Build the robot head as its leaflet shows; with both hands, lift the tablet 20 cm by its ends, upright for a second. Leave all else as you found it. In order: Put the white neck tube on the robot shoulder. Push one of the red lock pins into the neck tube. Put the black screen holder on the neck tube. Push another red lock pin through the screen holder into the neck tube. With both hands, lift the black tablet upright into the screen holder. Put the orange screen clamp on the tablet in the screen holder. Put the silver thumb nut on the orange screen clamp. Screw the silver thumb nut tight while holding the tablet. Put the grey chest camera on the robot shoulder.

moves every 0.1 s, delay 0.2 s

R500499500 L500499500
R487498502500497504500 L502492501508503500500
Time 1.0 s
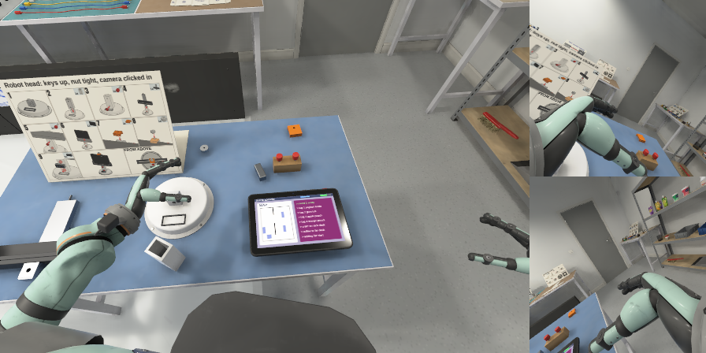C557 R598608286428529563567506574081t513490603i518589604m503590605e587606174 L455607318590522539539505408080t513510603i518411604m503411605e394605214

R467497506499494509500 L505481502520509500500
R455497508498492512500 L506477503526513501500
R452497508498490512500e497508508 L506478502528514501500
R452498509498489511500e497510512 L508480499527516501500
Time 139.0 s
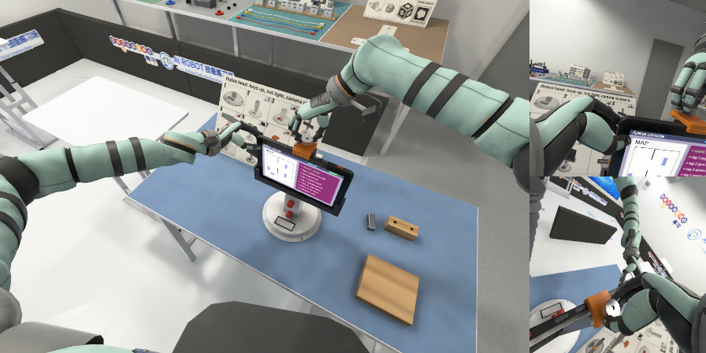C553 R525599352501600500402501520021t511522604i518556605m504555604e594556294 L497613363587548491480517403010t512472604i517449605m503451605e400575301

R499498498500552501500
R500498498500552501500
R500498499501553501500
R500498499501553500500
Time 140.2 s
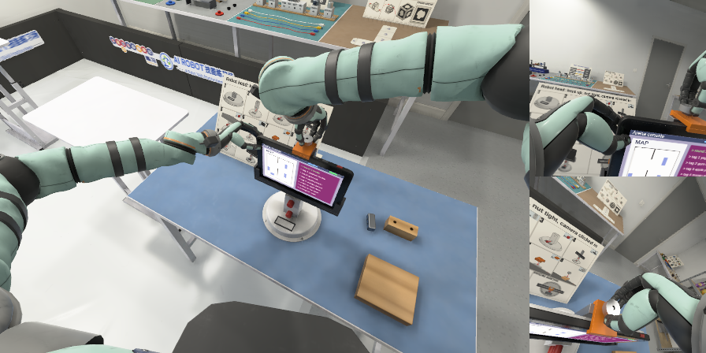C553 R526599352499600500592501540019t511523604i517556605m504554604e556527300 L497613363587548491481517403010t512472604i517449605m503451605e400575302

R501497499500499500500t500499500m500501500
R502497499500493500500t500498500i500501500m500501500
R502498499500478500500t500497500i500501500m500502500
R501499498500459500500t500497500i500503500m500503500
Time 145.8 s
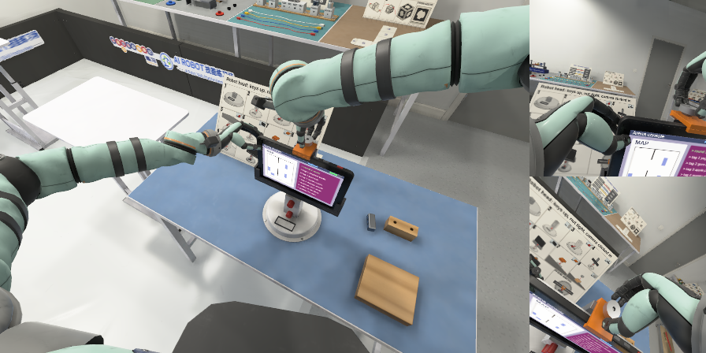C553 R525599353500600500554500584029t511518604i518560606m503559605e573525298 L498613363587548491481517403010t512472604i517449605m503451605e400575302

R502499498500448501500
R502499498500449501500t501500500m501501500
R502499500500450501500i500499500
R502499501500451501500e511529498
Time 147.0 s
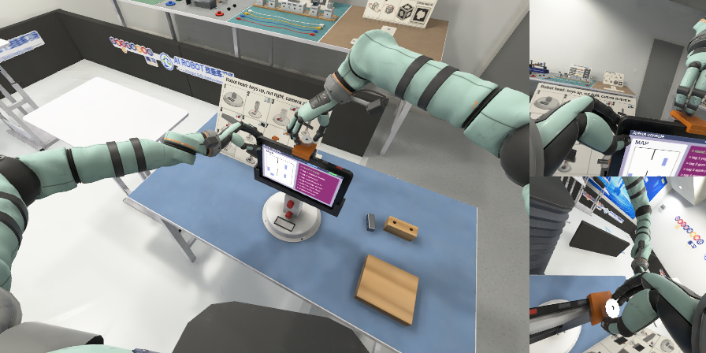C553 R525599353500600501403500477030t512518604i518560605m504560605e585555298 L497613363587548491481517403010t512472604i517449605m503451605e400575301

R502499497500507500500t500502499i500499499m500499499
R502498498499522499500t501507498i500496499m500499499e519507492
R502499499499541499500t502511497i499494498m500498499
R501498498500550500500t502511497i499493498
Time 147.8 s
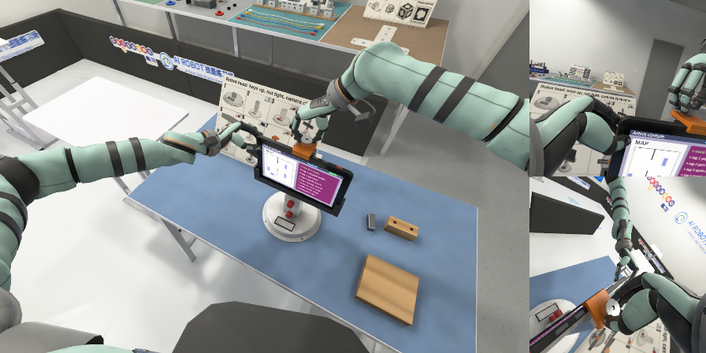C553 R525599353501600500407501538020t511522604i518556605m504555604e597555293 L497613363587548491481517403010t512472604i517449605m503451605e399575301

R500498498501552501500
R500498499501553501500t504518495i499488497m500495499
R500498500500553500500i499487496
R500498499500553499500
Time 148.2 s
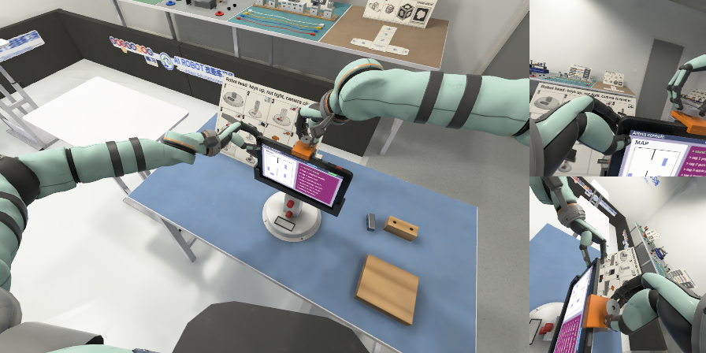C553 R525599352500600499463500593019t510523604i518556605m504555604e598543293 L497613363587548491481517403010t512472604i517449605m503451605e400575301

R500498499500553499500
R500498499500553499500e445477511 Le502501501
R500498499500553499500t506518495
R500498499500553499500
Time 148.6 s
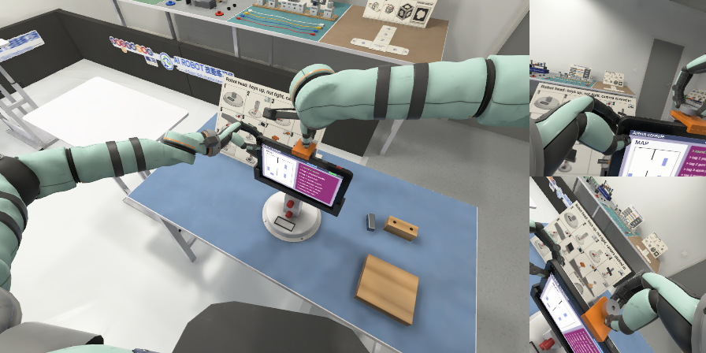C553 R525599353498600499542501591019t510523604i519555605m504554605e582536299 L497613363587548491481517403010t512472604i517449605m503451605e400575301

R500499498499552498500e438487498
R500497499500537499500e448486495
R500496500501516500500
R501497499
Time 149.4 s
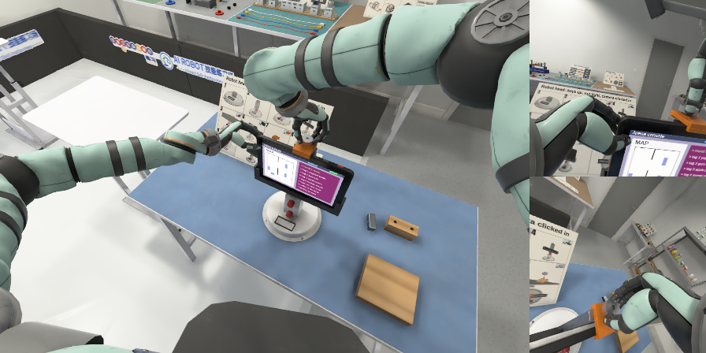C553 R526599352499600500598501519019t511523604i519556605m504554605e552526299 L497612363587548491481517403010t512472604i517449605m503451605e400574301

R500497499500498499500t501504499i499497499m500499499
R501497499500496500500t500499500i500501500m500501500
R501497499500491501500t500499500i500501500m500501500
R501498499500474500500t500498500i500501500m500502500
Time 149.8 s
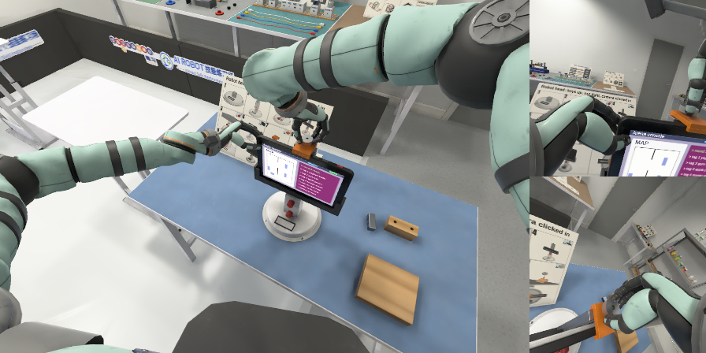C553 R525599352500600500598500520020t511523604i518556605m503555605e552526299 L497612363587548491481517403010t512472604i517449605m503451605e400575301

R501498499500456500500t500498500i500502500m500502500
R502498499500449500500t500496500i500503500m500503500
R502499499500448500500t500497500m500503500
R501499499500448501500i500501500
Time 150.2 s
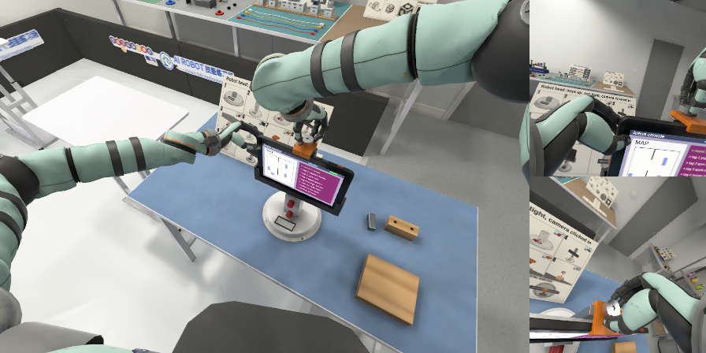C553 R526599352500600500582500557025t511521604i518559605m503557605e562523299 L498612363587548491481517403010t512472604i517449605m503451605e400575301

R501499499500448501500t501499500
R502499498501448501500e546519489
R502499498500448501500
R502499499500449500500i499500500
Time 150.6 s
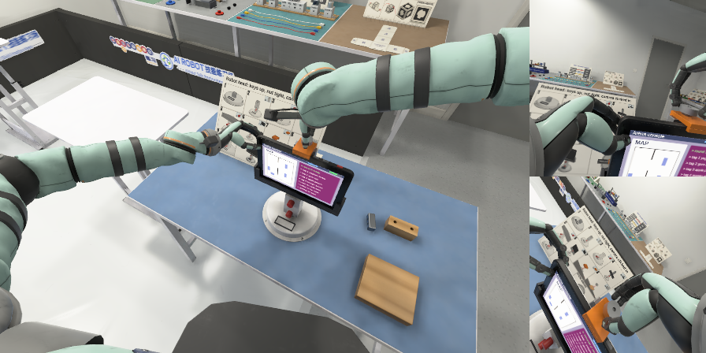C553 R525599352500600499516500599030t511518604i518561605m503560605e584529296 L497612363587548491481517403010t512472604i517449605m503451605e400575301

R502500500500450501500
R502499500500451501500e515532496
R501498501500452501500
R501499500499451501500
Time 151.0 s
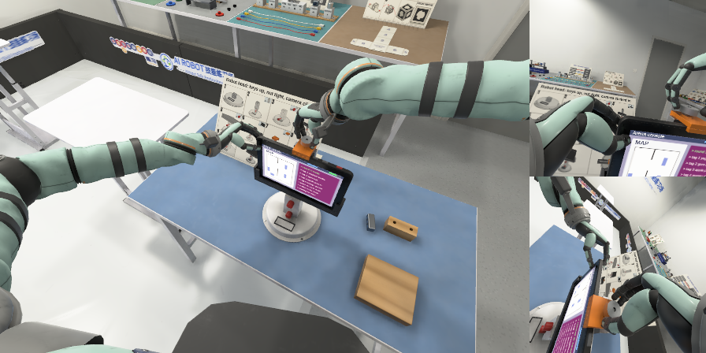C553 R525599352501600500441501581030t512518604i518561605m503560605e597537292 L497613363587548491481517403010t512472604i517449605m503451605e400575302

R501499499499449501500
R500500498499448501500
R499499498499448501500t501501500i500499500m500499500
R499499498500463500500t501505500i500495500m500495500
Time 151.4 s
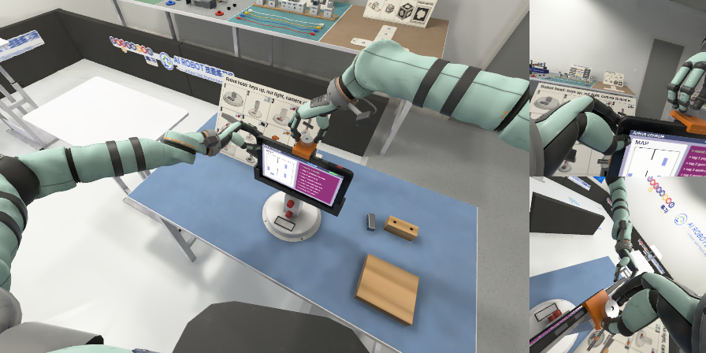C553 R525599353501600501402501517030t512518604i517561605m503560605e594551294 L497613363587548491481517403010t512472604i517449605m503451605e399575301

R500499498500484500500e479507505
R502499497499499499500t500504500i500495500m500495500
R502499497500507499500t500502500i500499500m500500499
R501499498500519500500t501508498i500495498m500499499e516506495
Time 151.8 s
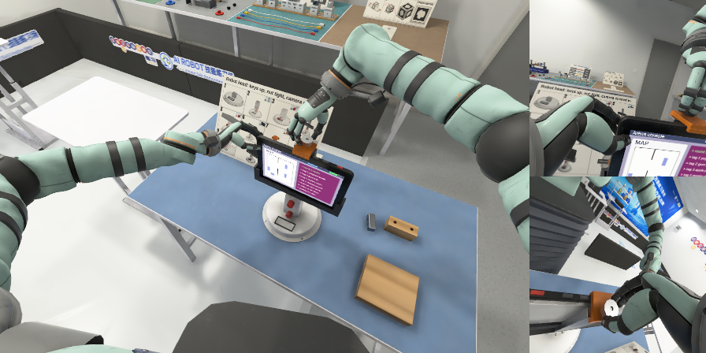C553 R525599353499600501407500464024t513520604i517557605m503557605e581556299 L498613363587548491481517403010t512472604i517449605m503451605e400575301

R501499499500532500500t502514496i500492497m500497498
R501499498500540500500t503517495i500490497
R501499498500542501500t503517495i499489497m500496499
R501498498500541501500
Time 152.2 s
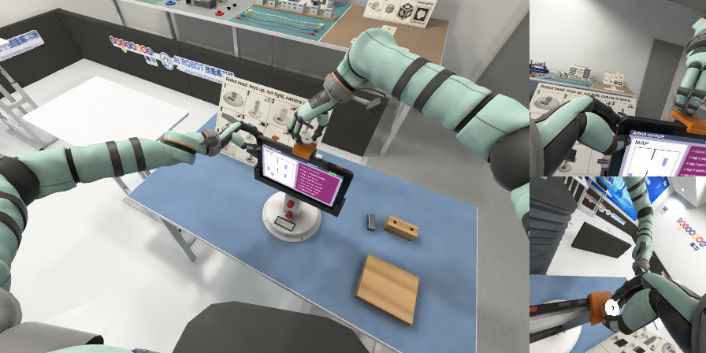C553 R525599353501600501400501492021t512522604i518556605m503555604e589557296 L497613363587548491481517403010t512472604i517449605m503451605e400575301

R500498498500540501500t504518495i499488497
R500499498500528501500m501496499
R500498499500511501500
hold
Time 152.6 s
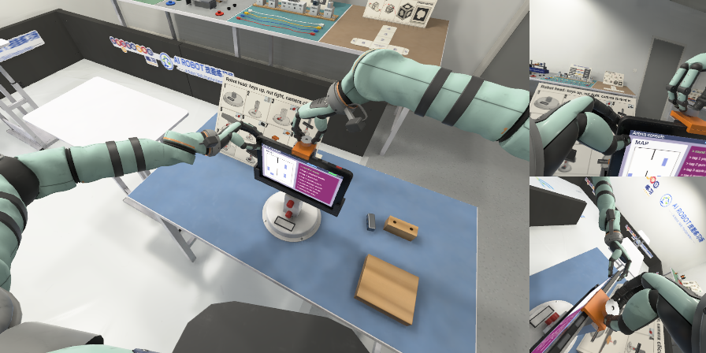C553 R525599353501600500415500553019t511523604i518555605m503554604e599552292 L497613363587548491481517403010t512472604i517449605m503451605e399575301

hold
R501499499500520500500t506518494
R501499498500536500500
R500498498501525500500
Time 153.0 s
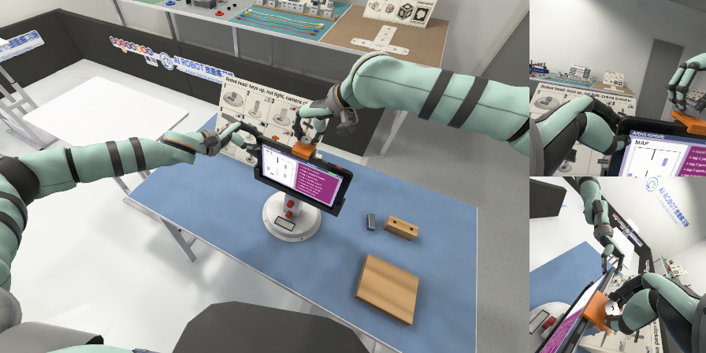C553 R525599353500600500421500561019t511523604i518555605m504553604e600550291 L497613363587548491481517403010t512472604i517449605m503451605e400575301

hold
R500499499500502500500t507518494
hold
hold
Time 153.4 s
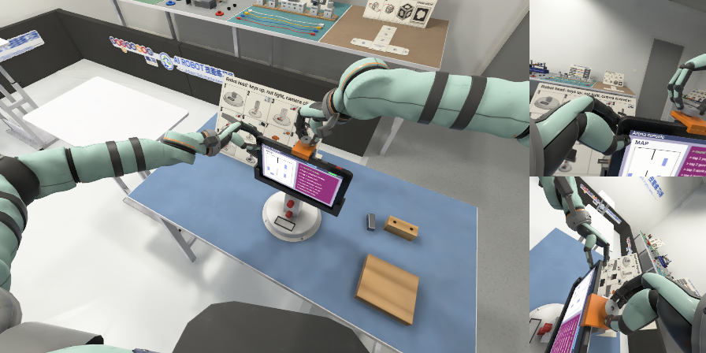C553 R525599353499600501446499584019t510523604i518555605m504554604e600545292 L497613363587548491481517403010t512472604i517449605m503451605e400575301

R500499499499519499500t508518494
R500499499499535499500
R500498499500526500500
Rt510519494
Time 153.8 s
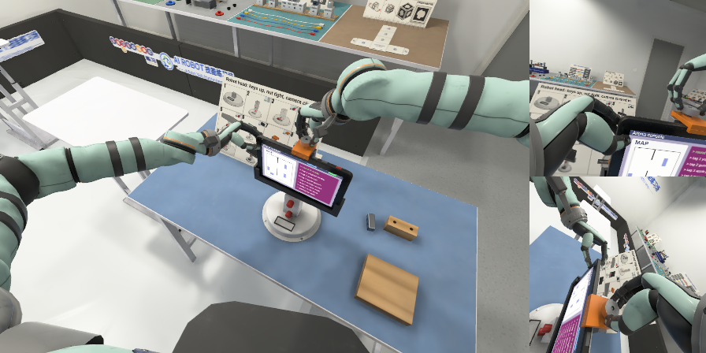C553 R525599352500600500457500590019t510523604i518555605m504554604e598544292 L497613363587549491481517403010t512472604i517449605m503451605e399575301

hold
hold
R501499499500514499500
R500499499500524499500
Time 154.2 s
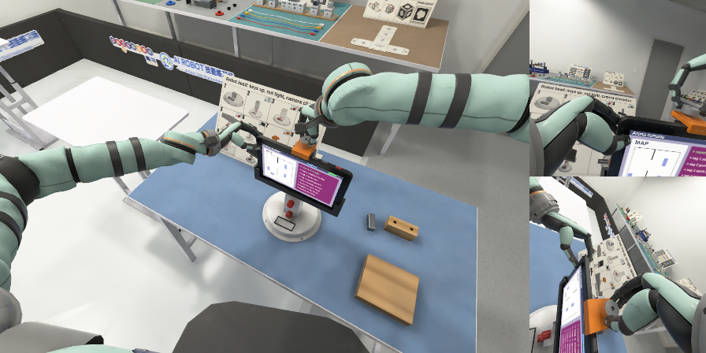C553 R525599352499600500478499598019t510522604i518555605m504554604e596542294 L497613363587548491481517403010t512472604i517449605m503451605e400575301

R500499499500517500500t512519494
hold
Lt500485495
R501499500
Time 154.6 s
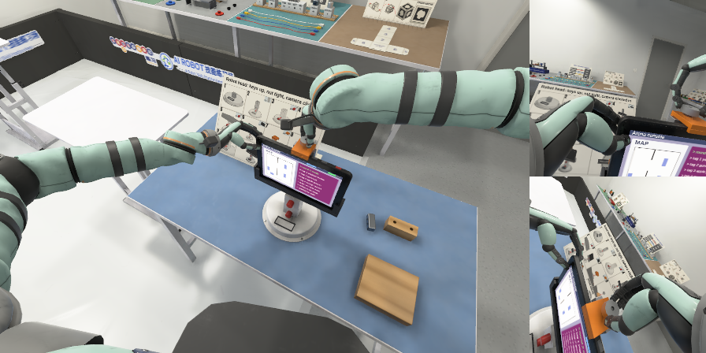C553 R525599352499600501500499600019t509522604i518555605m504554605e592540295 L497613363587548491481517403010t512472604i517449605m503451605e400575301

hold
hold
Rt509513497i499493498m499497499 Lt500490497i500510496
Rt502503500i500498500m500499500 Lt500498499i500502499m500501500
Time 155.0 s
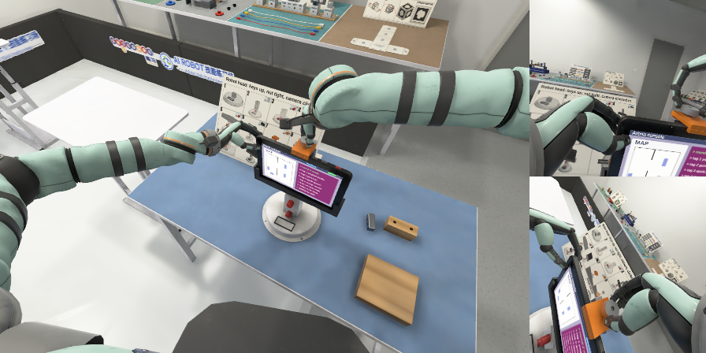C553 R525599353499600501501499600019t510522604i518555605m504554605e592540295 L497613363587548491481517403010t512472604i517449605m503451605e400575301

Rt500499500i500501500m500501500 Lt500501500i500499500m500499500
Rt501499500i500502500m501502500 Lt500501500i500499500m500498500
Rt502499500i500503500m500502500 Lt500502500i500498500m500497500
Rt502498500i500503500m500503500 Lt500503500i500498500m500497501
Rt502494500i500507500m500507500 Lt500507500i500494500m500490501
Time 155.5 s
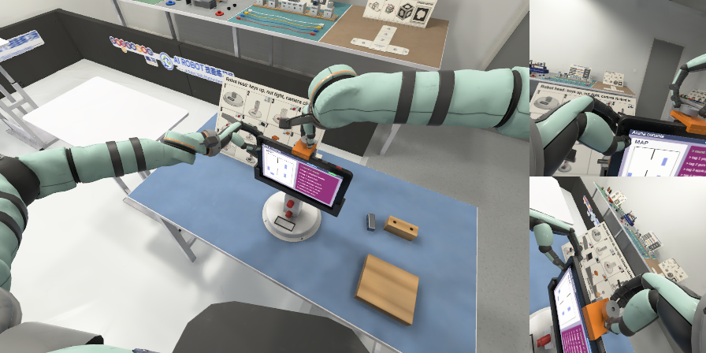C553 R525599353499600500501500600024t509520604i519557605m504556605e591540296 L497613363587548491480517403014t512474604i517446606m503450604e400575301

Rt503493500i499507500m500508500 Lt500508500i500491499m500487500
Rt502495500 Li500492499m501487500
Rt502498500 Lt501504500i500497500m501495500
R503493497 L494496499i500501500m501500500
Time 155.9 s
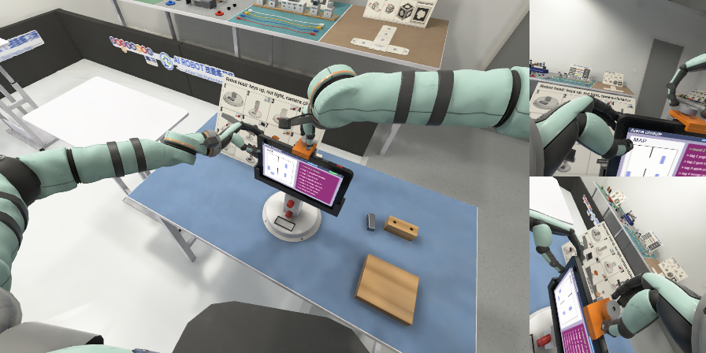C553 R525599353499600500501500600036t511514604i518563605m504563605e591540296 L498613363587548491480517403029t512481604i517439605m503439605e400575301

R507477494500501499500 L477489499m500503500
R514468489 L465489494501499501500
R526480480499502498500 L470506480504499503500
R536495473499503497500 L481524469505499505500
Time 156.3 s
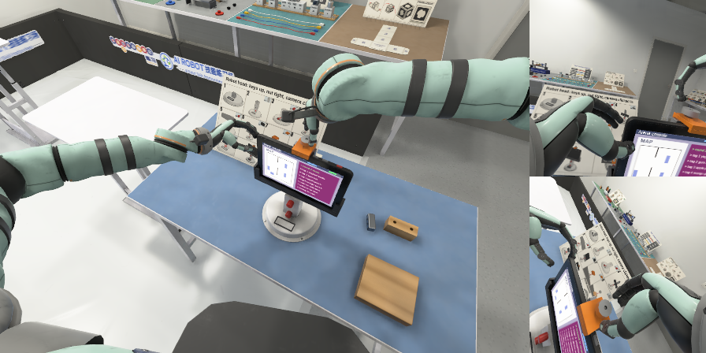C553 R527593351500600501502499600039t512513604i518565605m504565605e592537294 L490610363587549491481517403032t513483604i517438605m504438605e396572300

R542502472499503497500 L488532465505498505500
R543506472499503497500t500498500i500502500m500502500 L492535467506497505500
R542509474499503497500 L495539472506497506500
R540513477499503496500t500497500i500504500m500504500 L498543478506498506500
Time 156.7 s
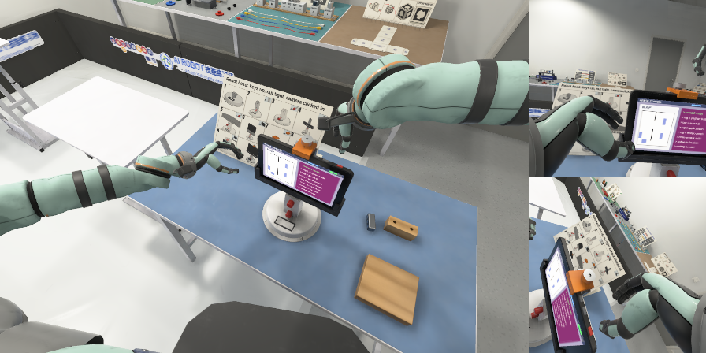C553 R543591341504600500506499600039t512513604i518565605m504565605e605532286 L482622351583555498482523404032t513483604i517438605m503439605e388579287

R538521481498504496500t500497500 L503545488506498506500
R536528486498504496500t500497500i500503500m500503500 L508546498506497507500
R532534491499503496500t500497500i500503500m500503500 L513545507506497507500
R528539496499503497500t501497500i500503500m500503500 L516542514506497506500
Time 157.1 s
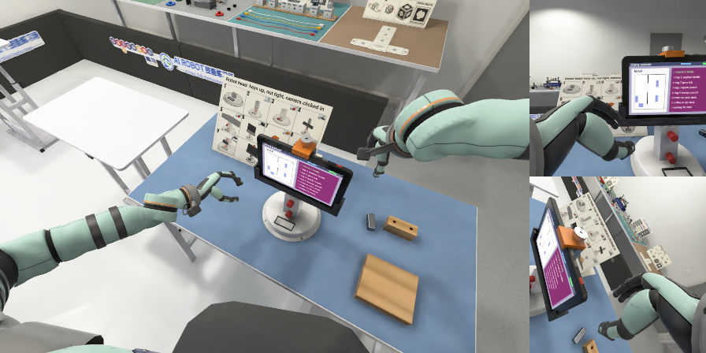C553 R560599332509600499511500599046t512510604i518568605m504569605e617534276 L481642344578563506483531406032t513483604i517438605m503439605e390597274

R524541501500503497500t501496500i500504500m500503500e505521497 L518540519505497505500
R520543504500502497500m500503500e499522503 L519539522505497505500
R516543506500502498500t500496500i500503500m500503500 L518538522505497506500
R513544508500502498500i500503500m500503500 L516533519504498505500
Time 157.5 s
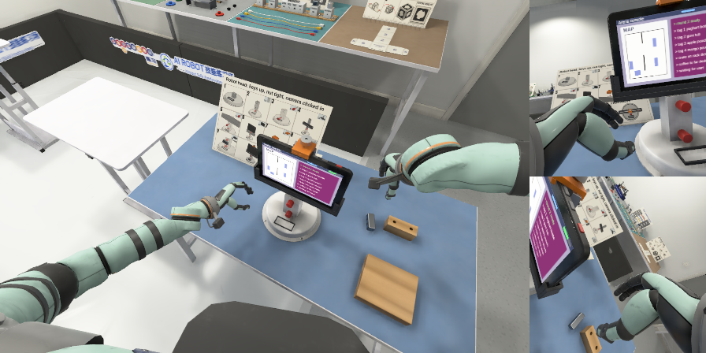C553 R572617331514599497515501599053t513507604i518572605m504572605e621543272 L488662351572568515484537408032t513483604i517438605m503439605e406612273

R512544509500502498500t500495500i500504500m500505500 L510517509503498503500
R512544509500502498500t500497500m500503500 L503503502
R511544509501502497500t500495500i500505500m500505500 L499498500
R511544510501502497500t500497500i500503500m500502500e487528508 L499497500500500500500
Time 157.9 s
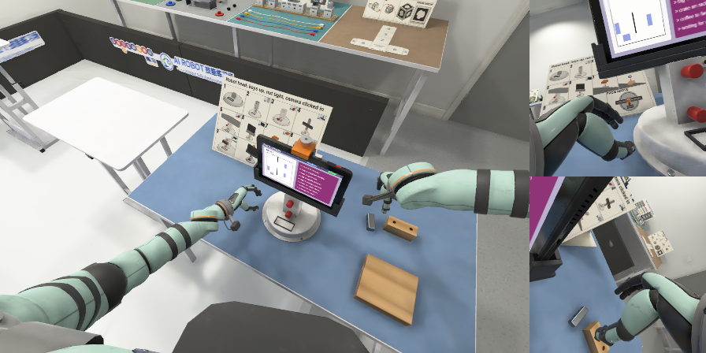C553 R579638335516599495519501598061t513503604i518576606m504576605e619555274 L494674357568571520484541410032t513483604i517438605m503439605e424618275

R511544510501502498500t500494500i500506500m500506500e485527508
R509538509
R505520505500501499500
hold
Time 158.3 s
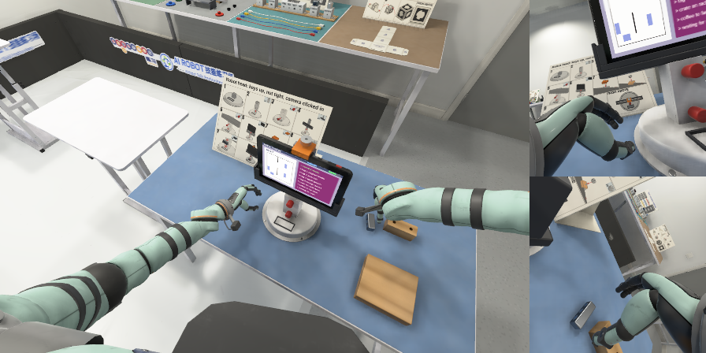C553 R584658340520598495522501598072t513497604i518582606m504581605e614568277 L494674358568571520484541410032t513483604i517438605m503439605e425618275

R499498499501500500500
hold
hold
hold
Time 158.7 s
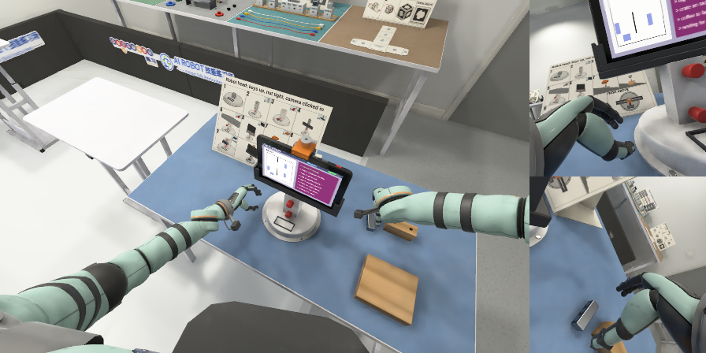C553 R585661340520598495522500598076t513495604i518584606m504583605e612572277 L494674358568571520484541410032t513483604i517438605m503439605e424618275

hold
R498499501 L499499500
hold
R499498500
hold
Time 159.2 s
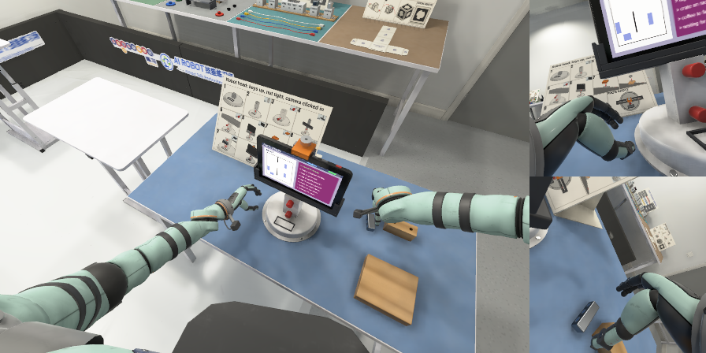C553 R585661341520598495522500598076t513495604i518584606m504583605e612572278 L493674358568571520484541410032t513483604i517438605m503439605e424618275

hold
R501512499
R502525499
R503529499
R503527498
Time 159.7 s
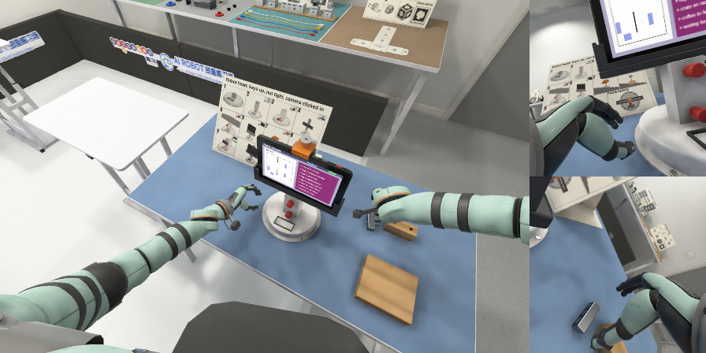C553 R585664341520598495522500598076t513495604i518584606m504583605e611574278 L493674358568571520484541410032t513483604i517438605m503439605e425618275

R502522498e491514501
R502515498t500504500i500498500m500497500e492509502
R501507499t500510500i500492500m500491500
Rt500513500i500489500m500487500
